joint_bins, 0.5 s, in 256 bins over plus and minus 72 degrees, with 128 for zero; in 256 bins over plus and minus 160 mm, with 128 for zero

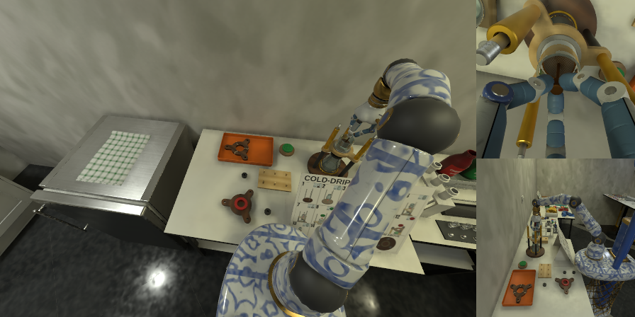R joints 25 36 3 69 -1 71 -95, 579 -223 267, 6 -1 -100, 30 95 0, 7, tips 0 -11 146, 11 6 146, -10 6 145. Torso joints 579. Base. Head 8 53. Camera 13 161 775, 59 8 -80, 14 -99 0

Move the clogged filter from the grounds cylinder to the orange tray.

125 135 127 115 125 141 130 21 128 128 128 128 128 128 128 128 128 128 128 128 128 128 128
